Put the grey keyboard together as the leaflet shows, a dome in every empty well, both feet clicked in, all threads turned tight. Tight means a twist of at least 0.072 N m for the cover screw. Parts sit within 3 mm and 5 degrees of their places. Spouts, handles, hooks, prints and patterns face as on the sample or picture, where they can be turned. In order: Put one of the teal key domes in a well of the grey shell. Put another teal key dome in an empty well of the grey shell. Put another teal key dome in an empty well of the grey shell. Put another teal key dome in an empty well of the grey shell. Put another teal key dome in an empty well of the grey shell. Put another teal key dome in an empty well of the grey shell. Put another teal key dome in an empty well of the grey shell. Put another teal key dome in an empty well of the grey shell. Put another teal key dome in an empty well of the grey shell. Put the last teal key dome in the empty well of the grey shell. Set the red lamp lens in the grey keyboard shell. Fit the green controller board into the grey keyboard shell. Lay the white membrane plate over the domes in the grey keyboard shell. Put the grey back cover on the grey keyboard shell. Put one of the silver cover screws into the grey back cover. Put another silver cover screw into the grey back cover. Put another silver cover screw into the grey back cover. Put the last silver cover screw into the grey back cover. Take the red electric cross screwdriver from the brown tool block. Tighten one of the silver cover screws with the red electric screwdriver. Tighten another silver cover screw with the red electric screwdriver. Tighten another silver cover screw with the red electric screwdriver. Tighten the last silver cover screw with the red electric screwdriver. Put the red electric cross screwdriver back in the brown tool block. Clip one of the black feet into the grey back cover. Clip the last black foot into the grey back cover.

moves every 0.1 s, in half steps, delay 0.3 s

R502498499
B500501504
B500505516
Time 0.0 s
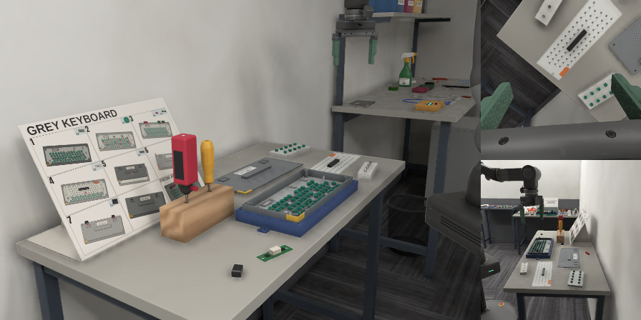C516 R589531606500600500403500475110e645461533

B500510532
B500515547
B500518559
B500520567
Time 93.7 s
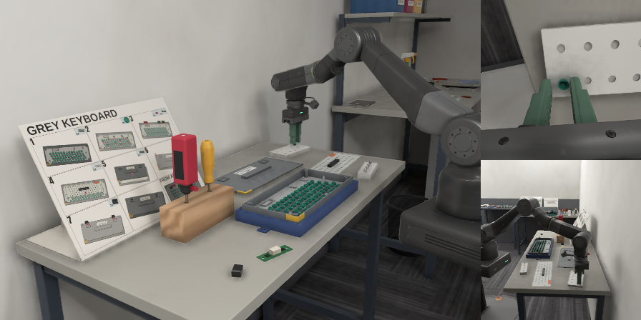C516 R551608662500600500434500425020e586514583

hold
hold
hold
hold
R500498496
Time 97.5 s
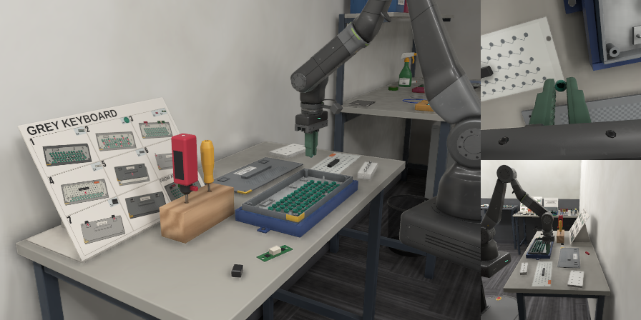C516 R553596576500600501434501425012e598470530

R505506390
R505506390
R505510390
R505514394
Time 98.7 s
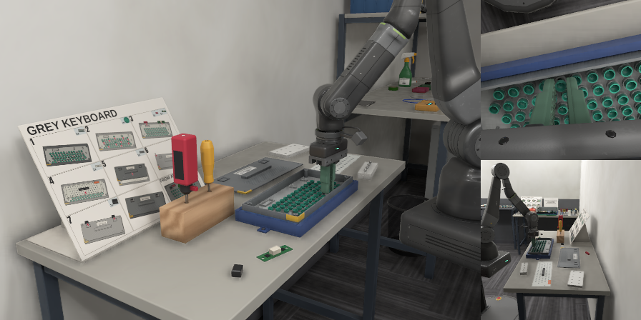C516 R555604520500600501434501425012e600466505

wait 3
R500500502
hold
R502500502
hold
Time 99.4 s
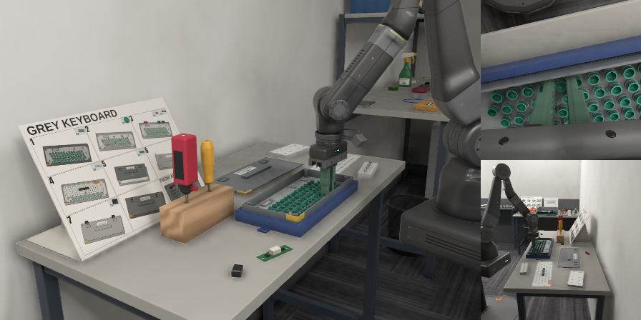C516 R555605521500600500434500425012e599466505

hold
hold
R502498500500500500508
hold
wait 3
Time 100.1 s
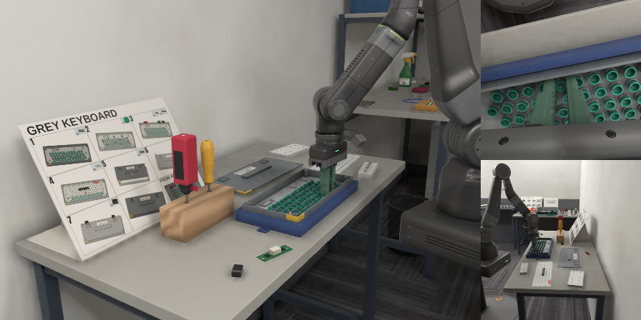C516 R555605521500600500434500425012e599467505

hold
hold
hold
hold
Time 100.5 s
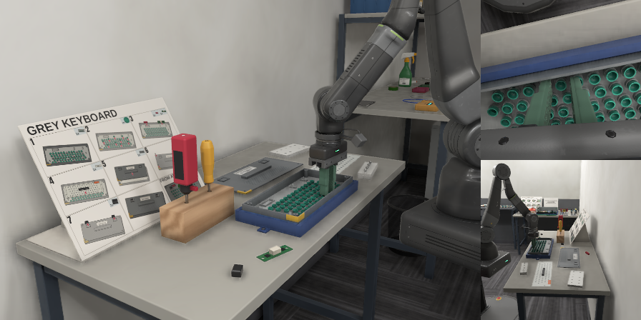C516 R555605521500600500434500425020e599466505

hold
hold
hold
R486484514500496502532
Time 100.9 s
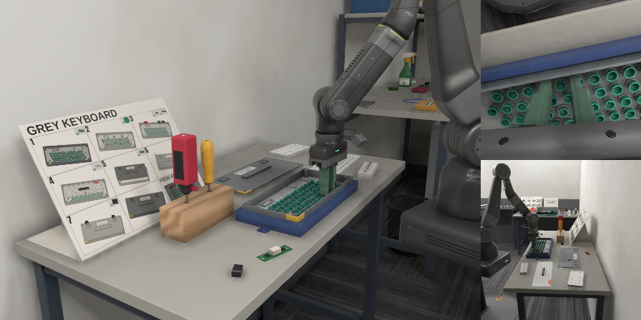C516 R555605521500600500434500425020e599466505

R468470528500492502500
R447470547500490502500
R431480561500488502500
R423486569500484502500
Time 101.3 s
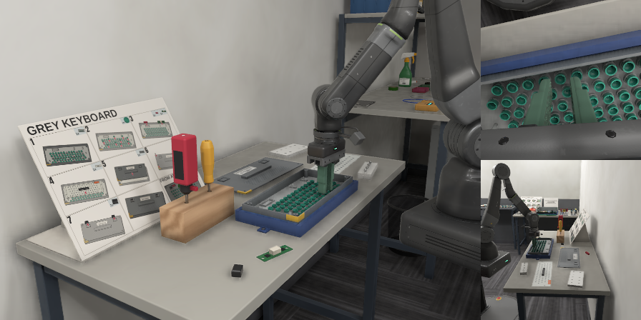C516 R553603523499600500436500423020e600466506

R421490569502484502500
R421492569502484504500
R419494569502482504500
R421494569502482504500
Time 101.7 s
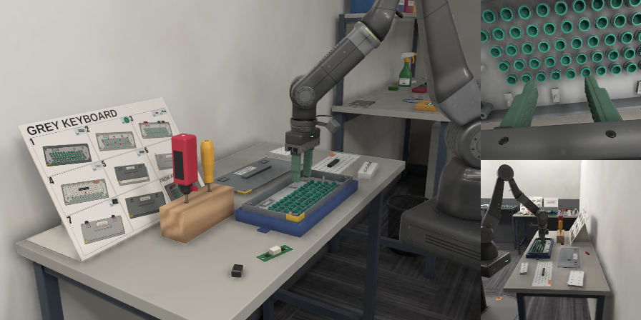C516 R538599535498600500444499417052e595468511

R421496569502482504500
R421498569502480504500
R421500567502480504500
R421500567502482504500
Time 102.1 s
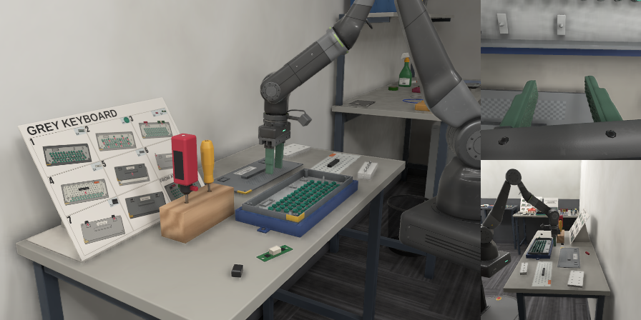C516 R521598550496600500455499411052e584475518

R421500567502482504500
R421502569502482504500
R423504569502482504500
R423506569502484504500
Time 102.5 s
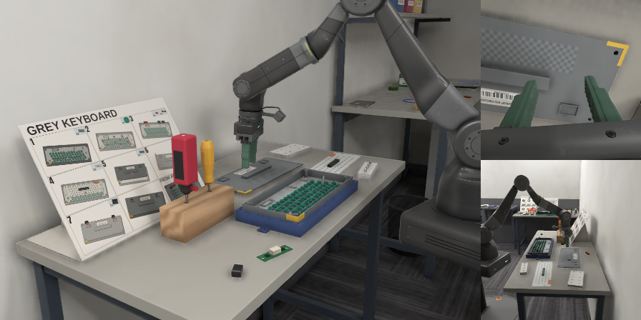C516 R503598565494600501468499405052e573484526

R423510567502484504500
R425518565502484504500
R429526561502486504500
R449532543502490502500
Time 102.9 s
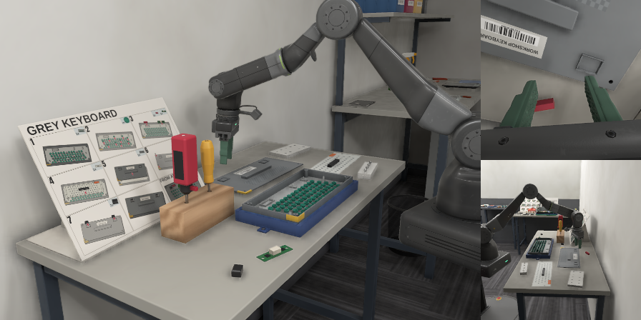C516 R486600579492600501481499402052e562497534

R470532526502494502500
R488518510
R498504504500498502500
hold
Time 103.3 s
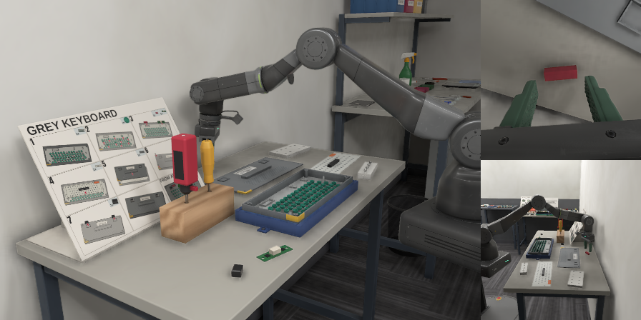C516 R473606590491600501490500400052e552514542

hold
hold
hold
R502496498
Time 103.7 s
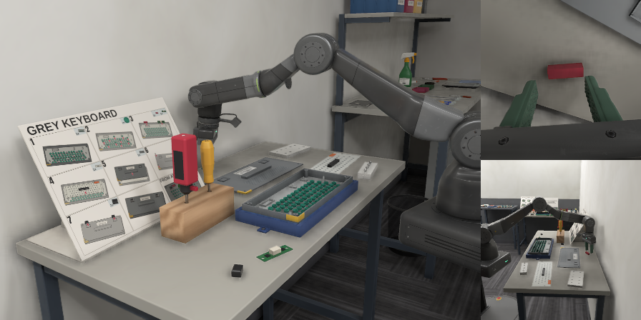C516 R472608591490600501491500400052e551518543

hold
R504496498
hold
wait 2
R510484496500500494500
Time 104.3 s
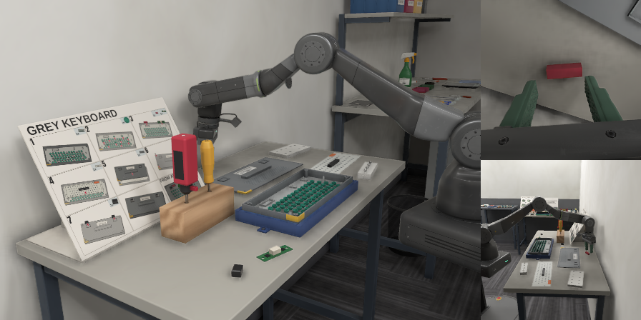C516 R472607591490600501491500400052e551517543

R516474492500502488500
R516492492500502486500
R512518496498500488500
R506522498
R504506500500500498500
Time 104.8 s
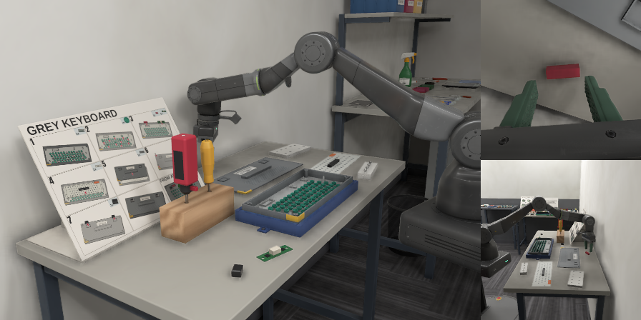C516 R473605590494600501491500400052e551517542

hold
hold
R502506498
R502514498
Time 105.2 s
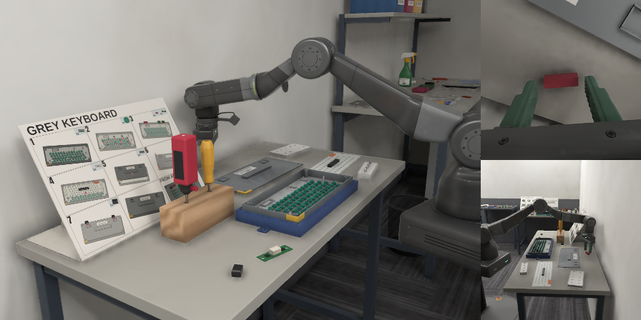C516 R474608590500600500491500400052e549520542

R502516500
R502512500
hold
hold
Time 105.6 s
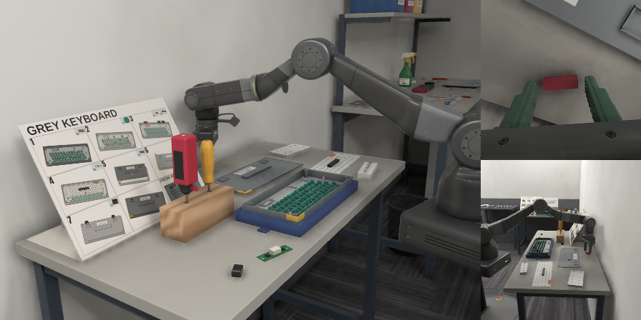C516 R474609590500600500491500400052e549521542

R504498500500500500484
hold
R502498500
hold
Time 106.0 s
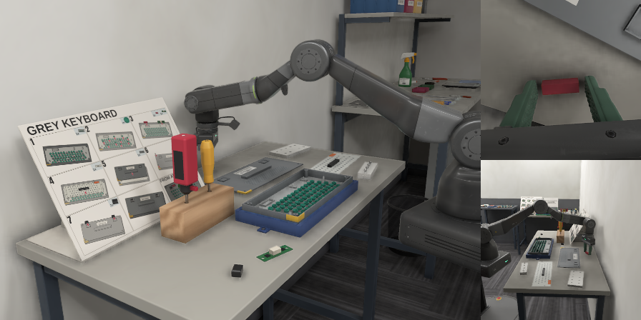C516 R474611590500600500491500400052e548522542

hold
hold
R504488500500500502495
R504474498500502502500
R506450490500504500500
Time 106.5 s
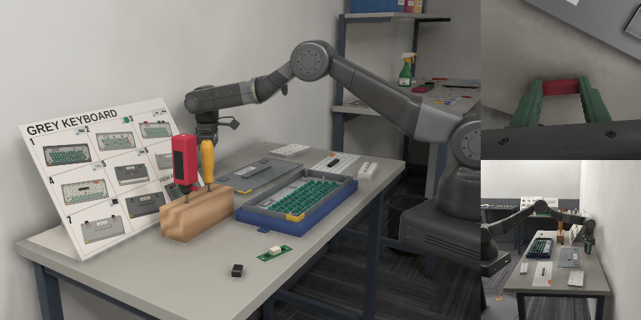C516 R474611590500600500491500400039e548522542

R508436476500508500500
R517436446500512500500
R527448416500514500500
R531466398500516500500
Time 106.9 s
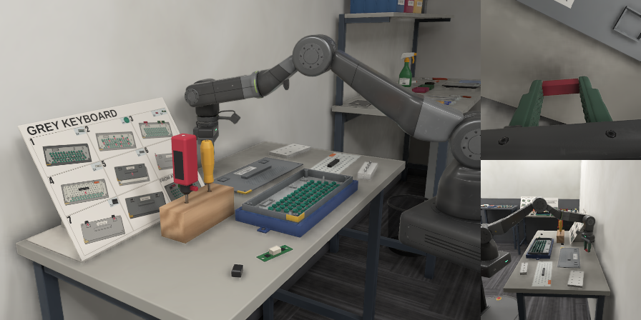C516 R475604588500600500489500401039e550519541

R533482394500516500500
R537494394498516498500
R541498393498518500500
R547498395500518500500
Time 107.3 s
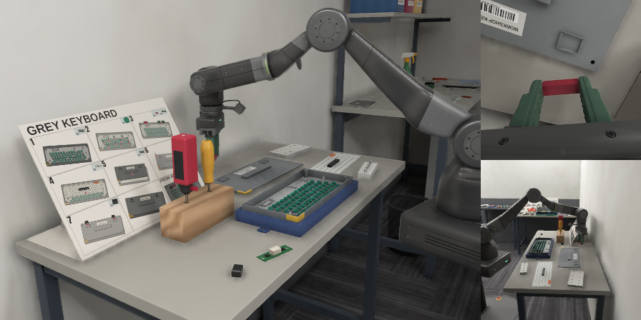C516 R480595570499600501478500403039e556504532

R553496399500518500500
R559498403498518500500
R565500407498518500500
R569500409500518500500
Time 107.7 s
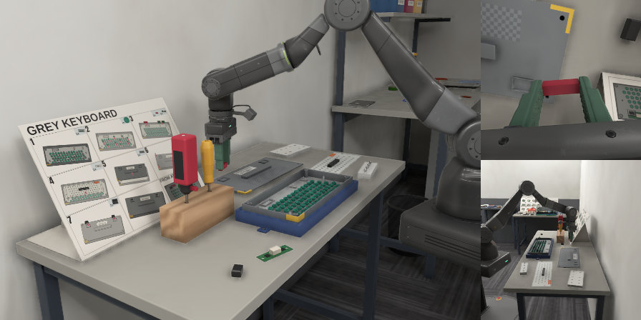C516 R488595548500600501465501406039e563492520

R573500411500516500500
R575506415498516500500
R573514421498514498500
R555526439500512498500
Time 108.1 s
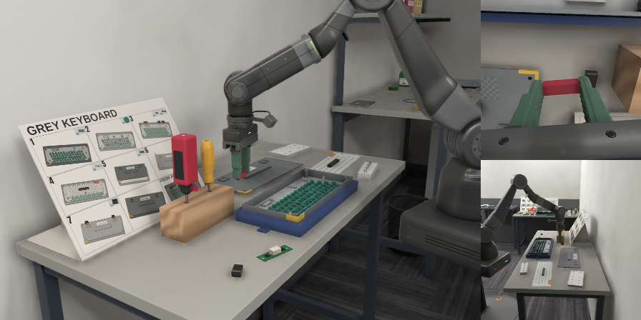C516 R502595528499600501453500412039e573482510

R535534460500508500500
R518528482
R508516494
R502508500
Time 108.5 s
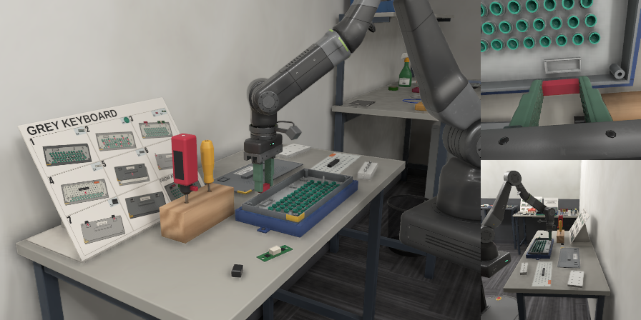C516 R515600513500600501445500417039e580476502

R502506502
hold
hold
hold
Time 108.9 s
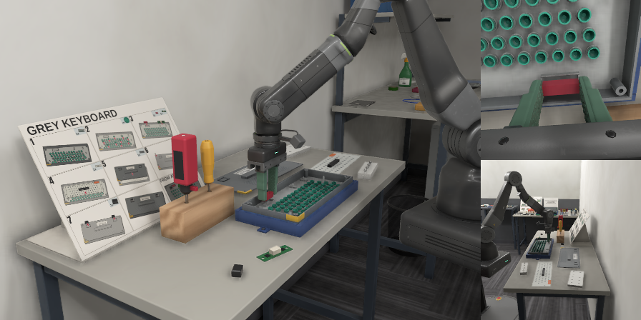C516 R516603511500600500444500417039e579477500

hold
hold
hold
R500500500
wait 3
R504504502500502500500
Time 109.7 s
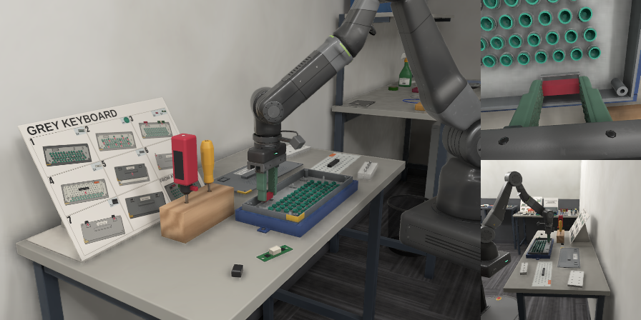C516 R516604511500600500444500417039e579477501

R504508502500502498500
R502510502
R502508500
R502504500
hold
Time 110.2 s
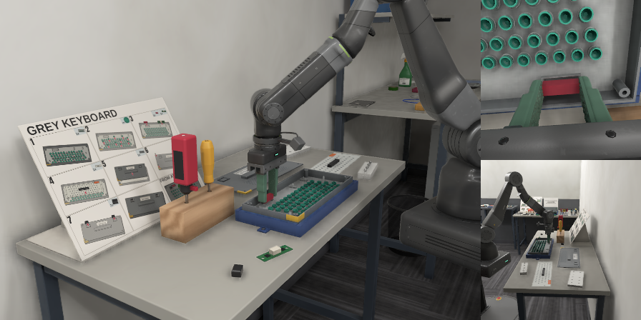C516 R516605512500600500444500417039e578478501

hold
hold
R502500500500500500510
R502500500500500500509
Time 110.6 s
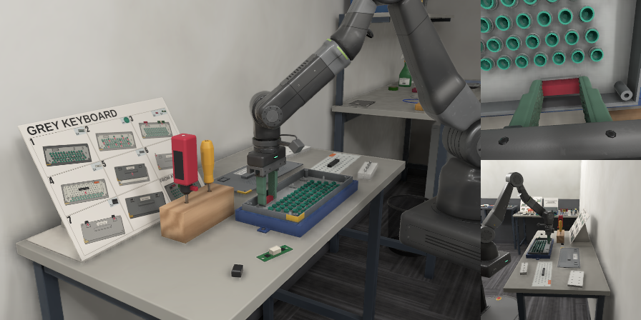C516 R516606512501600500444500417039e577479500

hold
hold
hold
hold
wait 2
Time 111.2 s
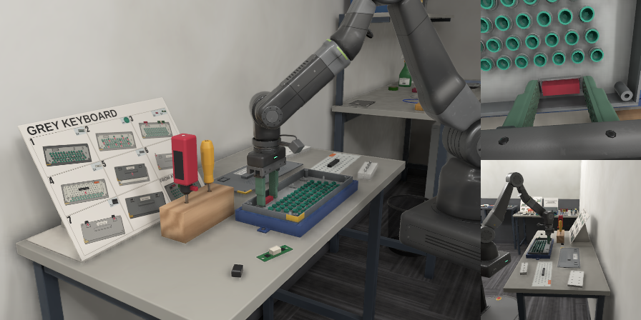C516 R516606512501600500444501417048e577479500

R502488500
R504478496
R512470474500504502500
R523470448500508500488
R533478418500512500500
R535490400500514500500
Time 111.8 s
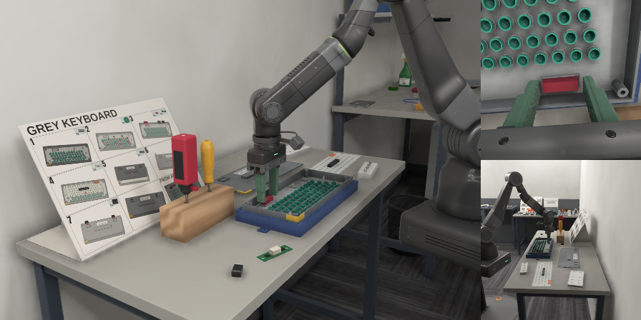C516 R516603511501600500443500418048e578478500

R529496390500516500500
R517498388498518500500
R499500388498518500500
R483502390498518500500
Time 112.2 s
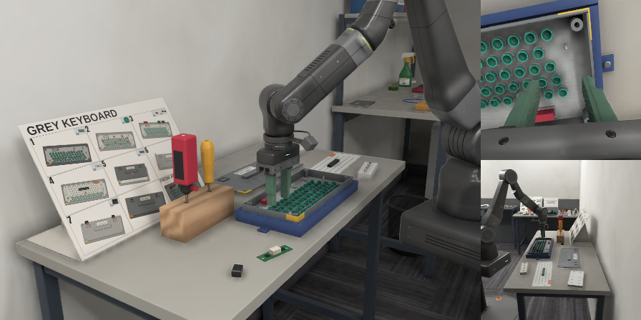C516 R523600493500600501436501423037e585474493

R473510394500518500500
R471522402500516500500
R477536432498510502500
R490542466498506502500
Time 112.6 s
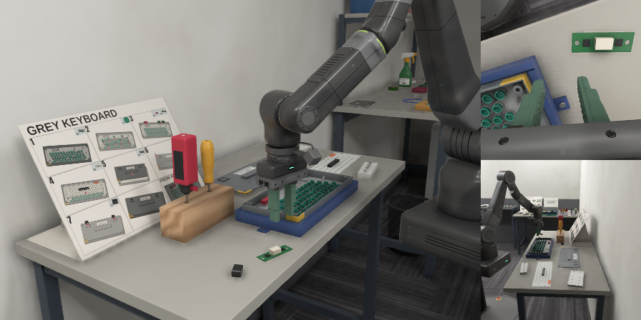C516 R521600469500600500426501433036e586476482

R498528490498504500500
hold
hold
hold
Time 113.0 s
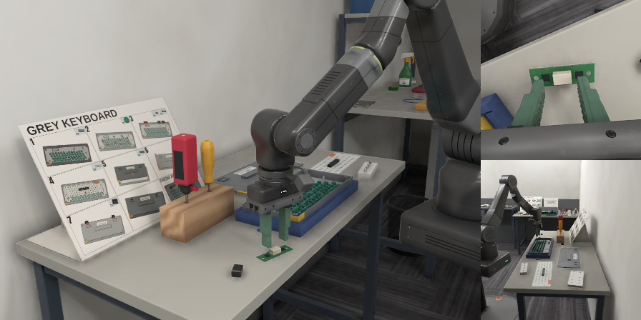C516 R517608456500600501421500438036e580482473

R500506500500498500500
R500514500500496500500
R500516500
R502512500
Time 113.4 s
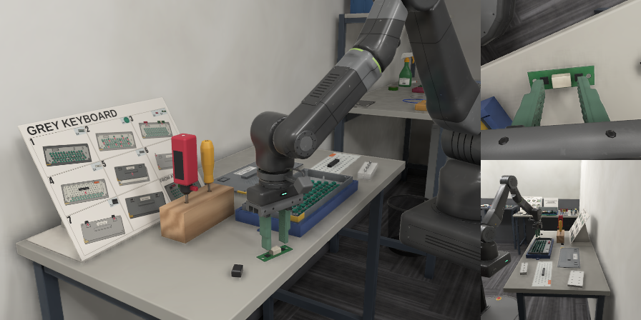C516 R517608456500600500421500439036e580483472

hold
hold
R502498502500500502482
hold
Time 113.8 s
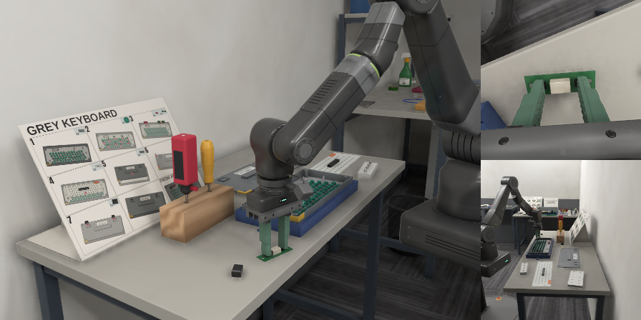C516 R517611456500600500422500437036e578485471

R500500502500500500500
hold
hold
hold
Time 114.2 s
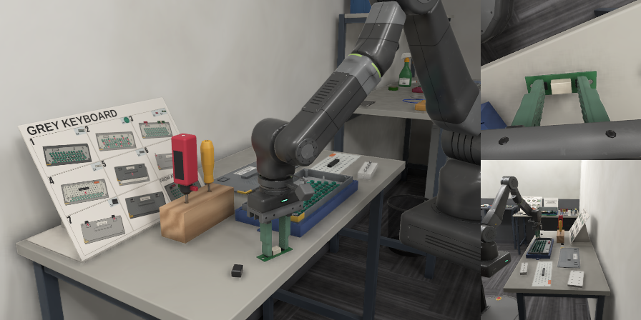C516 R517611456500600500422500437035e578484471

hold
R502498500500500500495
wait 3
R502490502
R502478504
R506458512500498500500
R512444524500496500500
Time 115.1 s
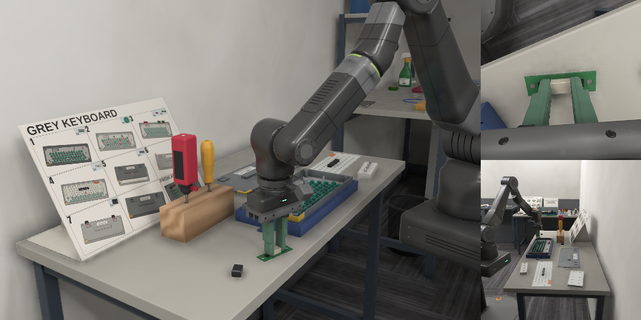C516 R517611456500600500422500437021e578485471

R525444550500494500500
R537454574500492500500
R543470587500492500500
R545484591500492500500
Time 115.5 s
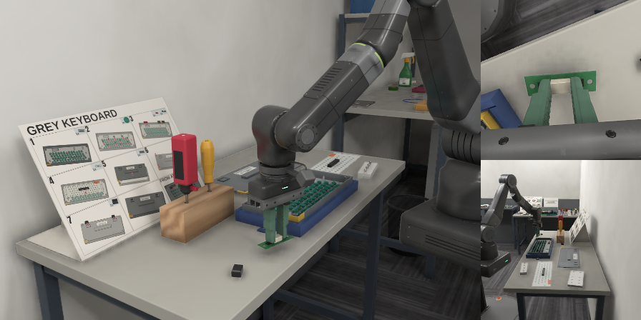C516 R518604458500600500423500436021e583480475

R543494595500492500500
R543498597500490500500
R539500598502490500500
R533500598502490500500
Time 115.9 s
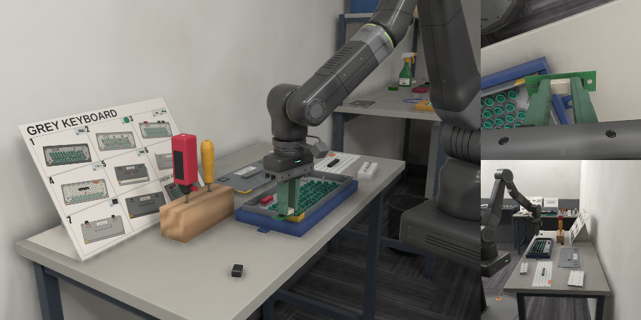C516 R526597475500600500427499432021e591472485

R529500600502490498500
R525500602500492500500
R519498604500492500500
R513498604502490500500
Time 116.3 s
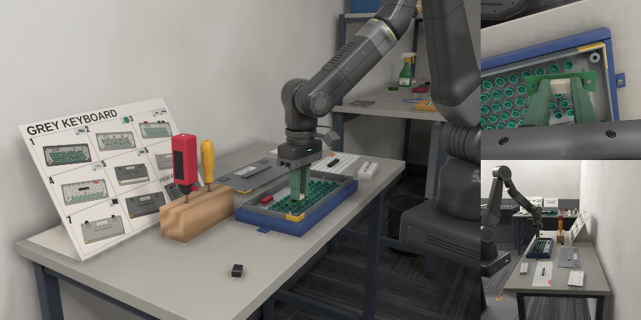C516 R535597496500600500432499427021e596468495

R509500604502490500500
R507502606502492500500
R505504606502492500500
R503508600502492500500
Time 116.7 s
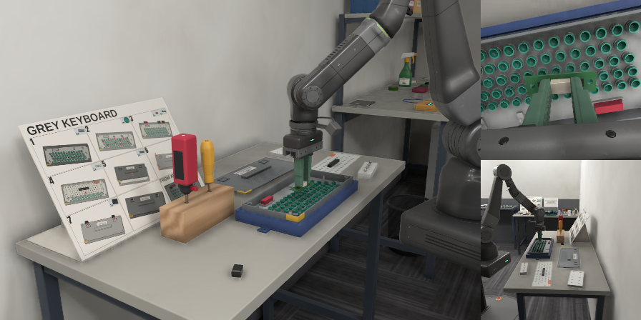C516 R539597518500600499437499422021e597467504

R503514580502494500500
R503520556502496500500
R502516528
R502512508500500500500
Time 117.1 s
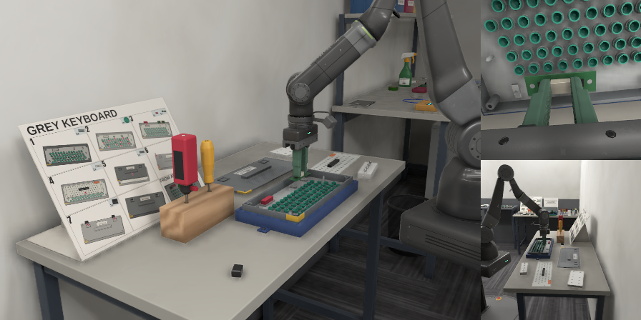C516 R540598540500600500442500418021e594469514

R502508498
hold
R502502500
hold
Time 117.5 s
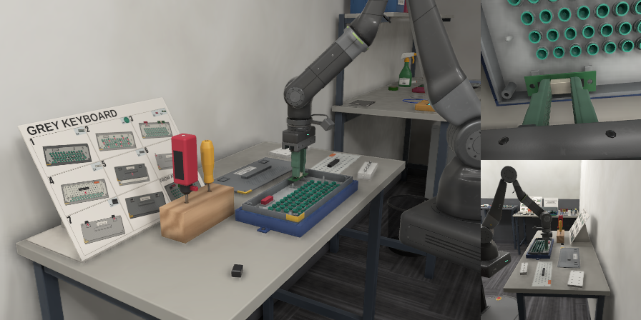C516 R540602547500600500444500417021e591471518

hold
hold
R502504498
R502510498500498500500
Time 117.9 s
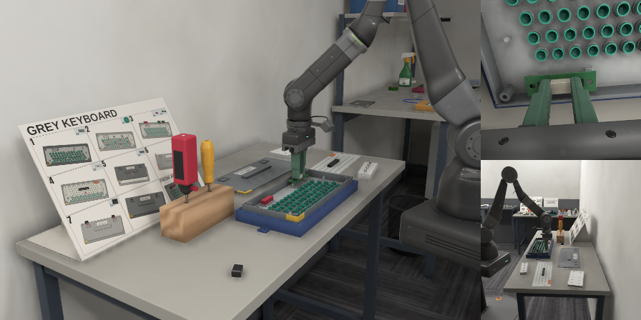C516 R540602547500600500444500417021e590471518

R502512498
R502510498
R500506500
hold
R502498500
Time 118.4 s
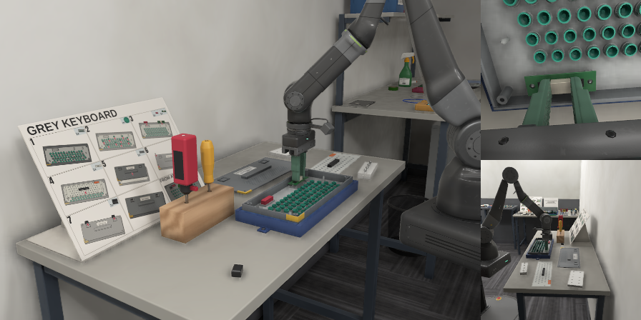C516 R540604547500600500444500417021e589472518

hold
hold
hold
R502498500500500500510
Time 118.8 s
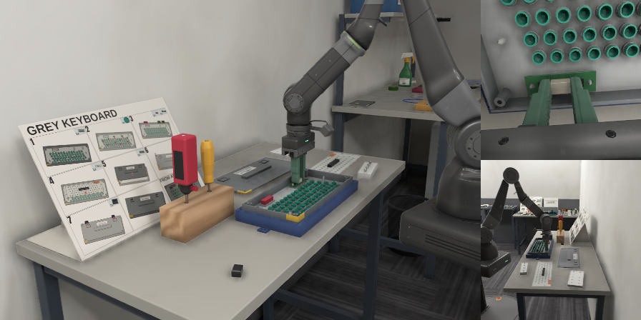C516 R540605547500600500444500417021e588473518

R502498500500500500509
hold
hold
hold
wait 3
